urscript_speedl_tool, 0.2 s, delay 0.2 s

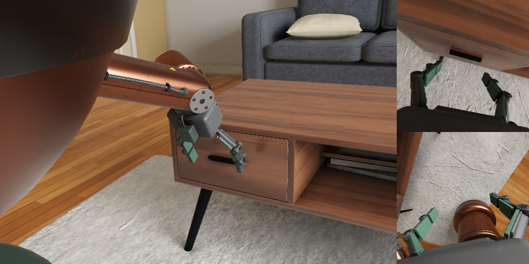R 287 54 235, 0 100 0, 23 0 -97, 138. L 19 362 814, 26 87 43, 85 0 -52, 114. Camera 713, -2 33 94, 100 6 0

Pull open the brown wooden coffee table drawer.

speedl(in_tool([0.000, 0.000, 0.000, 0.00, 0.00, 0.00]), a=5) # right
rq_move(0) # right
speedl(in_tool([0.039, -0.003, 0.045, 0.00, 0.00, 0.00]), a=5) # left
rq_move(44) # left
